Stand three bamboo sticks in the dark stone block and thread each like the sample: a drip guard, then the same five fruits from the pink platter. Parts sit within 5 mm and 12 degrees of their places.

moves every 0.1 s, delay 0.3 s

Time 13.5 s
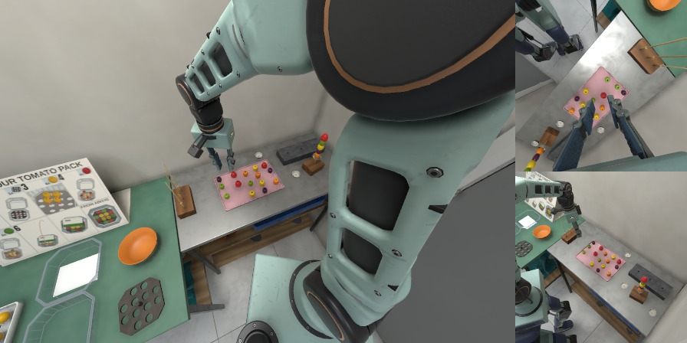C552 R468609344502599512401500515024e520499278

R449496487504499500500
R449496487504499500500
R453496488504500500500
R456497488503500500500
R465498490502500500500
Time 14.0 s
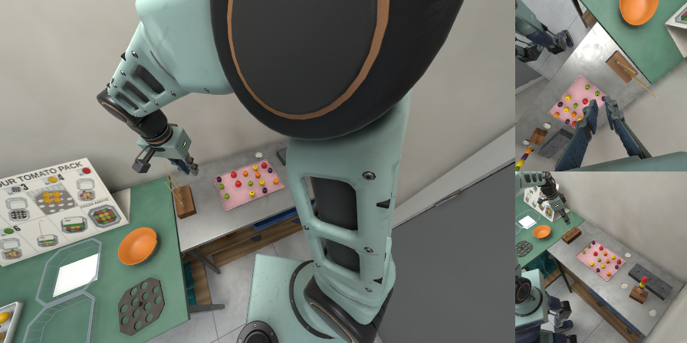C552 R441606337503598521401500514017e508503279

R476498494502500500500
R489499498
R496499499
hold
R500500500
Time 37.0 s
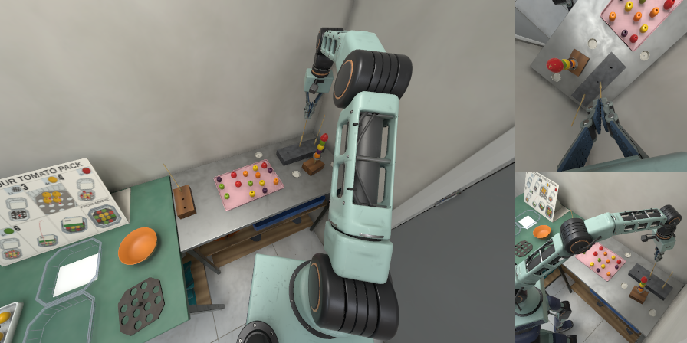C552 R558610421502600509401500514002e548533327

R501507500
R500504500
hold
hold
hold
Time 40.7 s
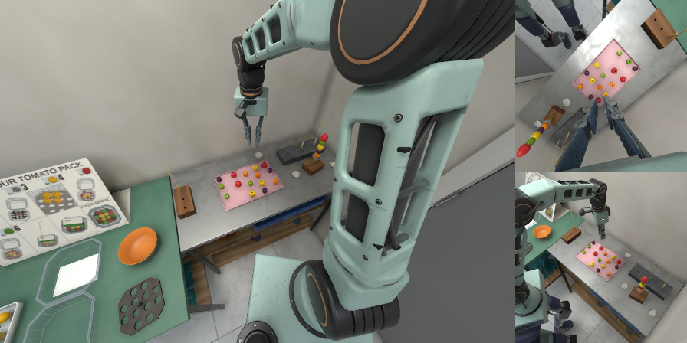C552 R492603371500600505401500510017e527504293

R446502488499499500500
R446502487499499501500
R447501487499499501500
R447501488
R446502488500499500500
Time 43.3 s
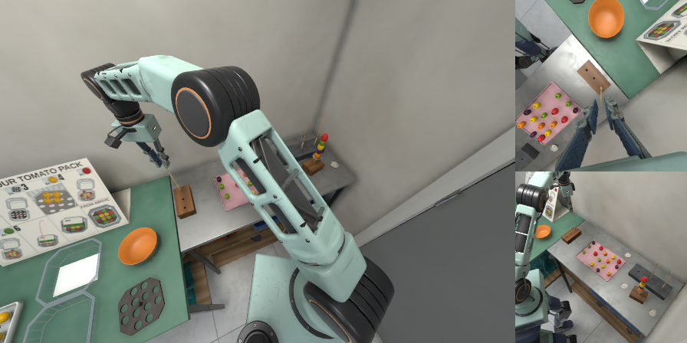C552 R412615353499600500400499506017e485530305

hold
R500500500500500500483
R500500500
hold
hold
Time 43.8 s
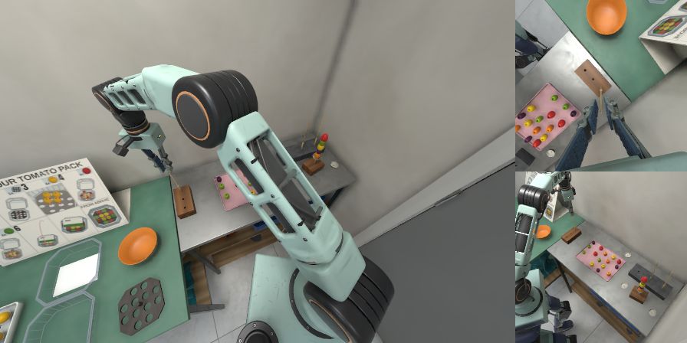C552 R412621353499600500400499506017e485532306

hold
hold
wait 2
R500493500
R500486500
R500478500
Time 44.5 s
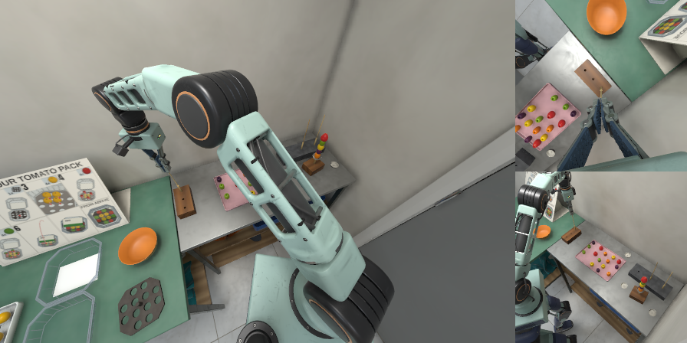C552 R412621353499600500400499506002e485532306

R501476501
R509480504
R519488509
R533494516
R543496521
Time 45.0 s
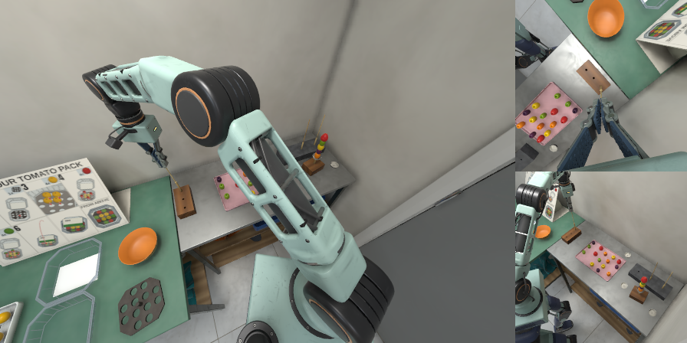C552 R413613353499600501400499506002e486530305

R548497524
R550499524e530488507
R549500524
R550500524
R550500524
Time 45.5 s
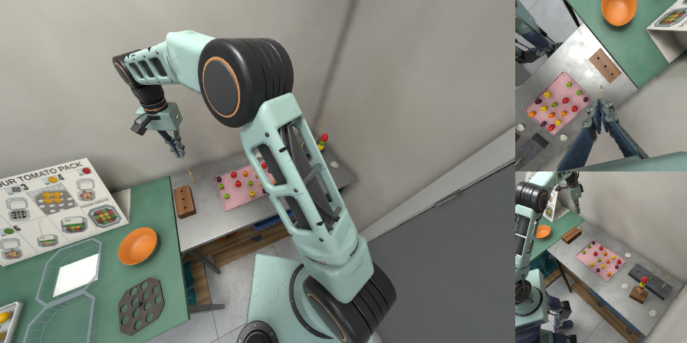C552 R431609362499600501400499506002e497522306

R550501524
R550501524
R549501524
R550500524500500499500
R550501524
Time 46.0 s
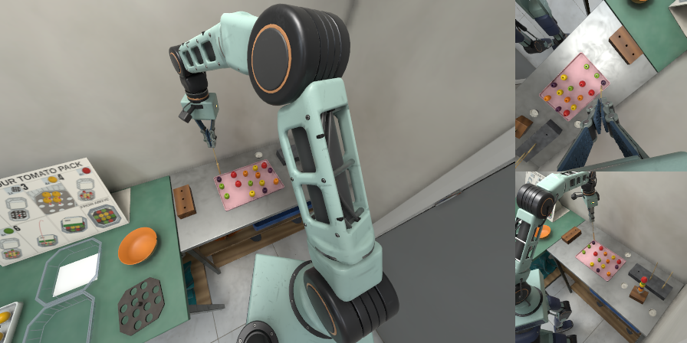C552 R458609375499600501400499506002e512517308

R549501524
R549501524
R549501524
R549500524
R549500524
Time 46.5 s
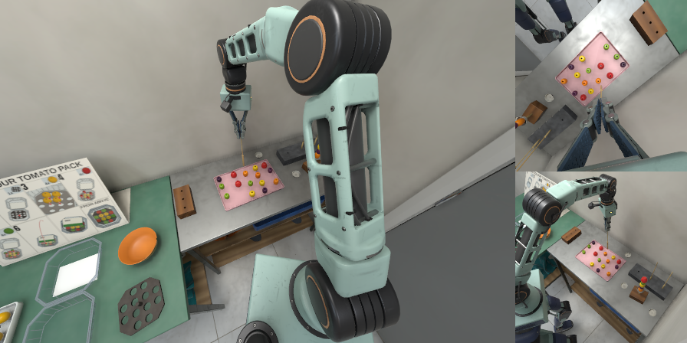C552 R485609388500600500400500506002e523516311

R550500525
R550501525
R548501523
R547500523
R541500520
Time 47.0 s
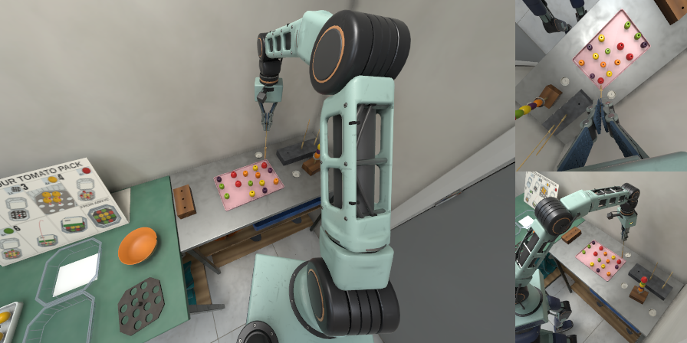C552 R512609401500600500400500506002e533520317

R531501515
R520501510
R509500505
hold
hold
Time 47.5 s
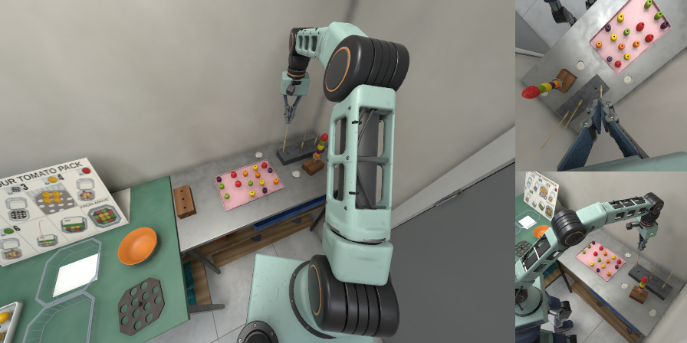C552 R535610411500600500400500506002e542528324

hold
hold
hold
hold
R504501499
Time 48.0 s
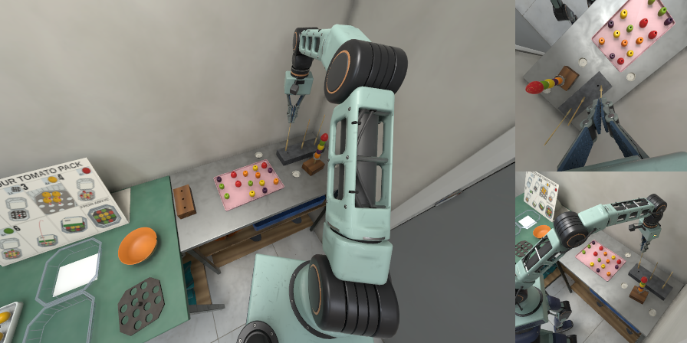C552 R537610413500600501400500506002e542529325

R508504499
R509507499
R507510499
R504510500
R501507500
R500504500
hold
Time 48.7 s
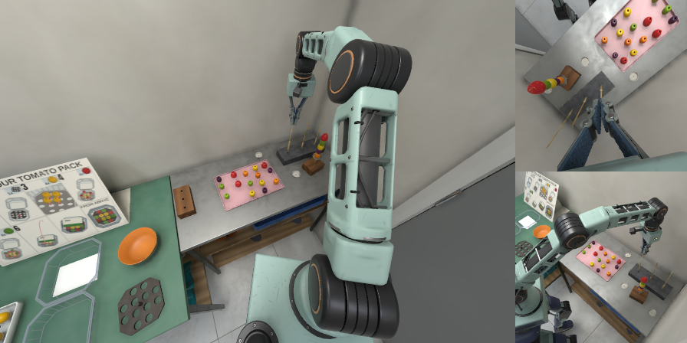C552 R540612412500600501400500506002e544529325

hold
hold
R500506500
R500512500
R500515500
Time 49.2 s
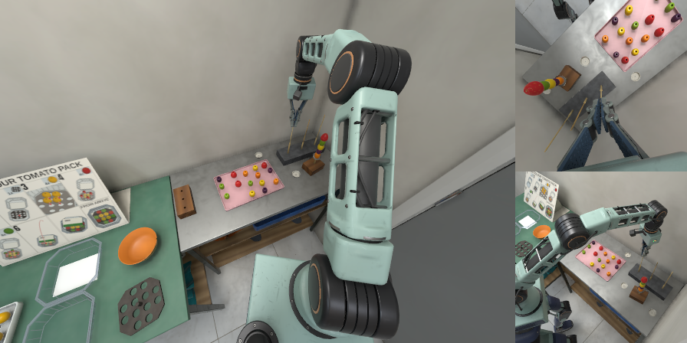C552 R541615412500600501400500506002e544530325

R500513500500500500514
R500508500
hold
hold
hold
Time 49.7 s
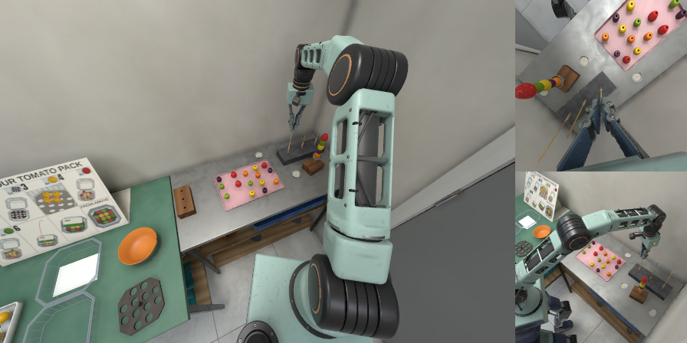C552 R541620412500600501400500506011e544531326

R500500500
hold
hold
hold
R500494500
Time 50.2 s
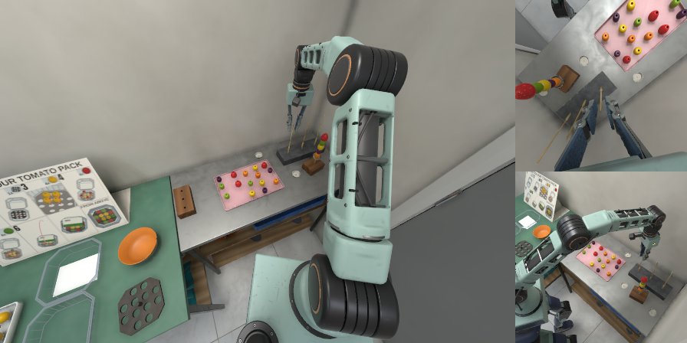C552 R541621412500600501400500506020e544531326

R500490499
R500492493
R501499485502500500500
R501510475505500500500
R502520466506500500536e507469470
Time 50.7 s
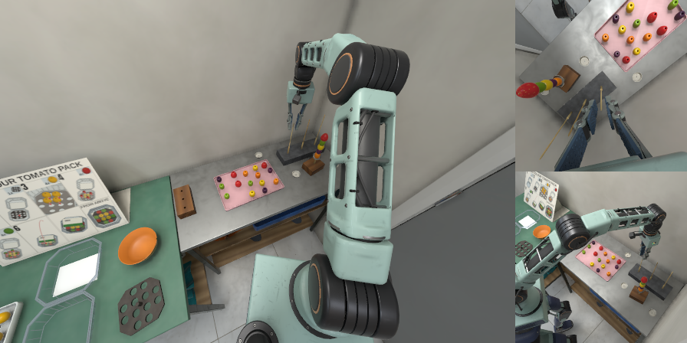C552 R541618412500600501400500506020e544530326

R504530463507500500500
R507536465507500500500
R508541469507500500500
R510544473507500500500
R512545477508500499500
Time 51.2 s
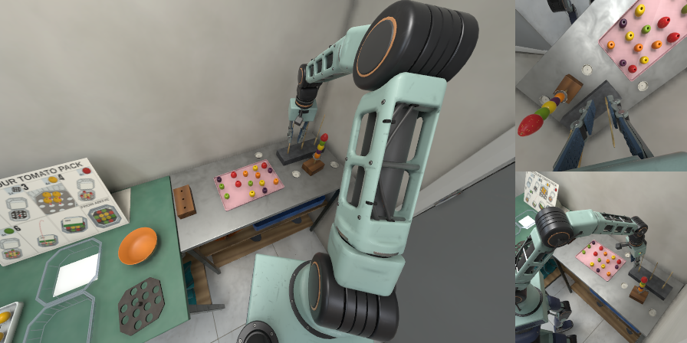C552 R542628397501599511400500506035e546517313

R512546480509500499500
R509544484506500500500
R507540489
R504531494
R501520498
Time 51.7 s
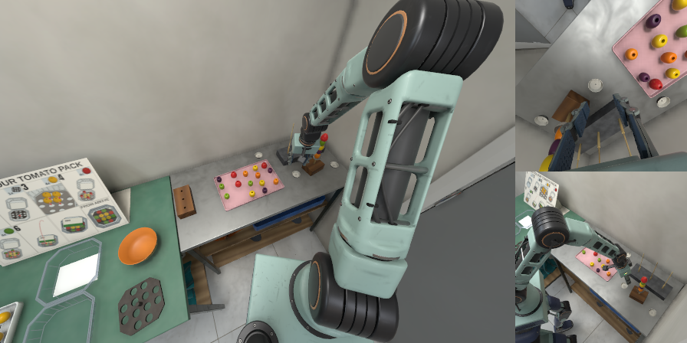C552 R548652384502597526400500506056e548515311

R500509499
hold
hold
hold
hold
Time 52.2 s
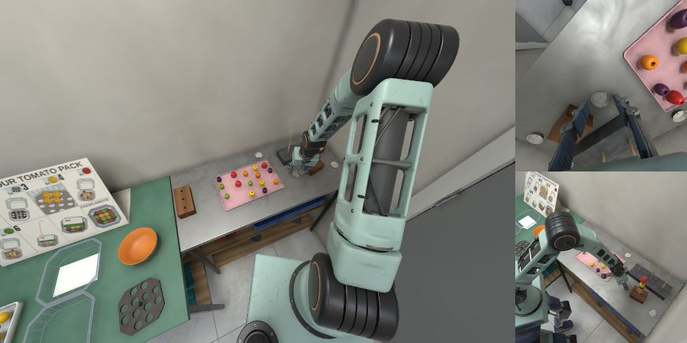C552 R549664381501596526400500506056e548522318

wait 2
R500504500
R500507500
R501509501
R501508501
R500505500
hold
R500500500
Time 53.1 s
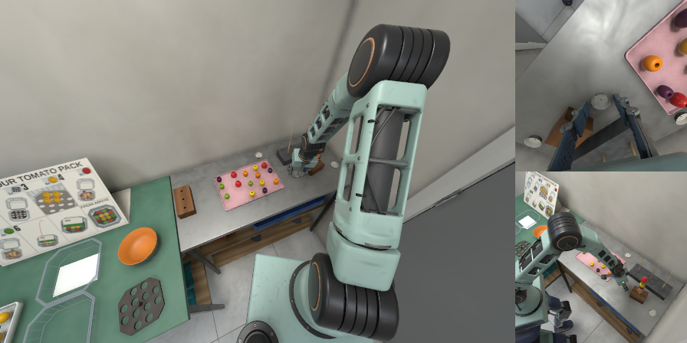C552 R549667382501597526400500506056e548523319

R500500500500500500479
hold
hold
hold
hold
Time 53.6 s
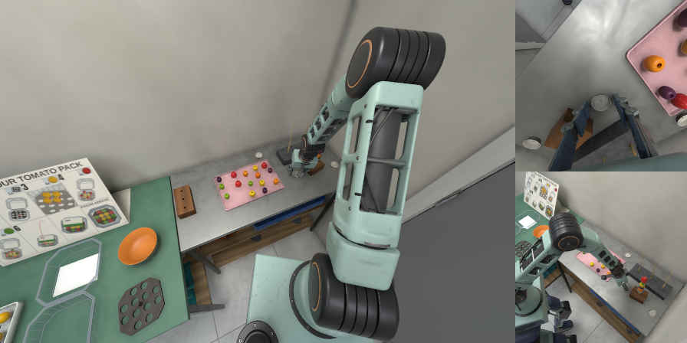C552 R549668382501596526400500506049e548524320

hold
R500493500
R500484501
R501471502
R501460504
R503452511500498500500
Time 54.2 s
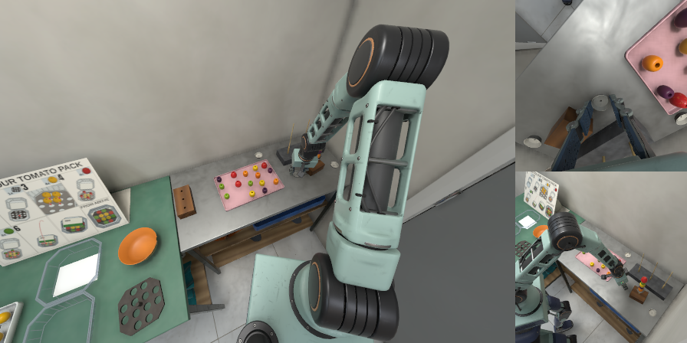C552 R549666381502596526400500506040e548523319

R504449519500496500500
R505451524500494500500
R506451527500491500500
R506452527500491500500
R507453528500491500500
